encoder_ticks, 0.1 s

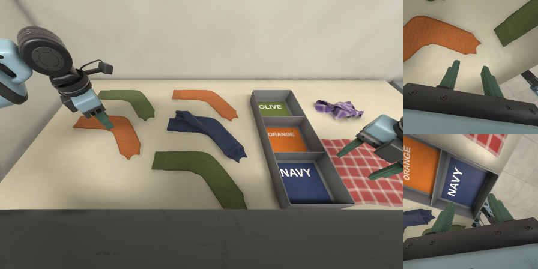R joints 3 91 25 132 95 -94 97, 328 -399 1000, -1 0 -100, -82 -58 0, 65. L joints 118 59 -92 110 93 -90 1, 472 299 1002, 4 -2 -100, -77 -64 -2, 43. Torso joints 443. Base. Head 0 54. Camera 166 0 1346, 59 0 -81, 0 -100 0
2087,3081,2328,3551,3126,980,3155,65,3389,2721,1006,3301,3103,1027,2056,43,443,0,0,2048,2048,2661

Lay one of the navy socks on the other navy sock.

2087,3081,2328,3551,3126,981,3155,65,3370,2653,1013,3253,3074,1061,2168,43,443,0,0,2048,2048,2661
